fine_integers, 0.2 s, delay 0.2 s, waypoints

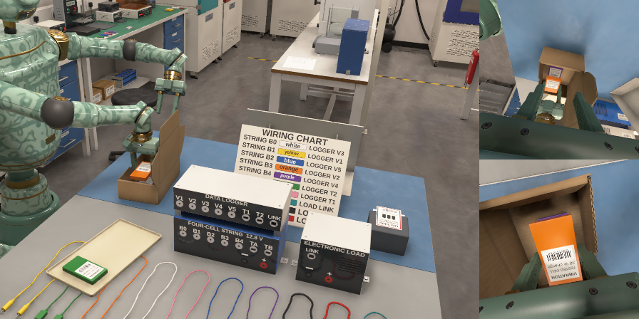R 522 -24 78, 0 1 -100, -100 -1 0, 57. L 529 195 216, 1 -58 -81, 100 0 0, 50. Base. Camera 1114 -1379 893, -16 87 -46, 98 21 5
52242,-2373,7821,-22259,22125,76,5723,52928,19492,21617,18634,18680,-5911,5011,0,0,0

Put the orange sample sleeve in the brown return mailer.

52277,-2283,3854,-22186,22203,40,4743,52937,19562,21608,18547,18776,-5889,5011,5,-48,2
